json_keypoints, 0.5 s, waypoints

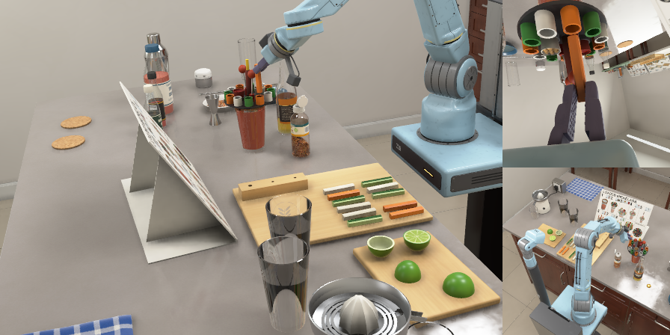R 586 -24 250, 46 -59 -67, 79 61 1, 11. Base. Camera 930 1490 714, -18 -89 -43, -97 23 -8
{"arm": {"points": [530.5, 46.0, 330.1, 573.6, -33.8, 249.9, 598.3, -14.6, 250.1]}, "base": [0.0, 0.0, 0.000]}

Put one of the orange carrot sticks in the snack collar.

{"arm": {"points": [531.7, 46.9, 315.9, 576.3, -32.7, 236.7, 598.0, -15.7, 236.7]}, "base": [0.0, -0.1, 0.000]}
